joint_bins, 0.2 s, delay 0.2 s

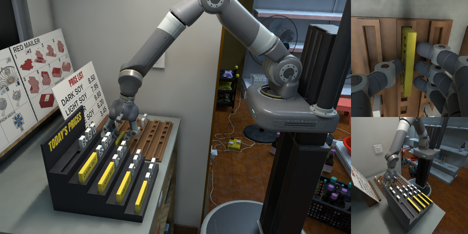R joints -6 45 0 96 -15 32 13, 691 59 904, 21 -3 -98, 97 -14 21, 17, tips 0 -21 176, 30 19 178, 0 19 178, -30 18 178. Torso joints 822. Base. Camera 478 1088 1541, -1 -89 -46, -100 -1 4

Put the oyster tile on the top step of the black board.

128 128 128 128 128 128 128 15 128 129 127 128 128 128 128 128 128 128 128 128 128 128 128 128
